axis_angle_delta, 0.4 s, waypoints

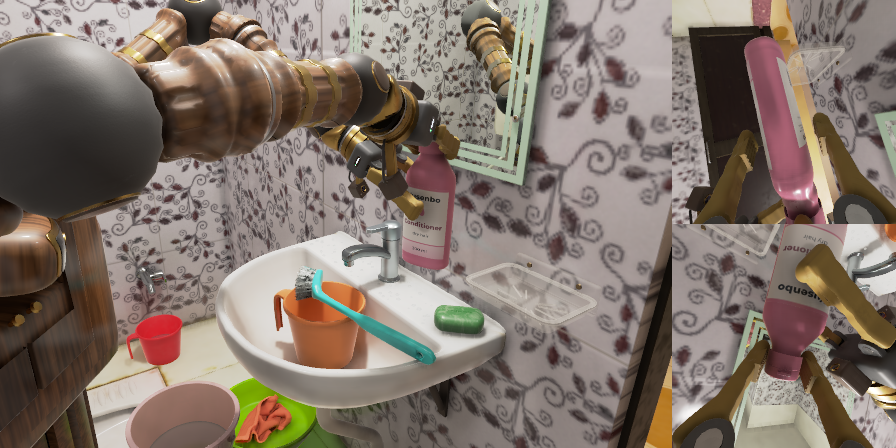R 544 306 1041, 45 79 -42, -87 49 0, 37. L 542 307 961, 75 -46 -47, 52 85 0, 70. Camera 505 -369 1182, -13 92 -36, 99 14 0

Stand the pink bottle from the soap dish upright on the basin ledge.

right position: 0.0 0.0 0.1; rotation: 0.40 -0.91 0.02 0.1; gripper: 2.5
left position: 0.0 0.2 0.0
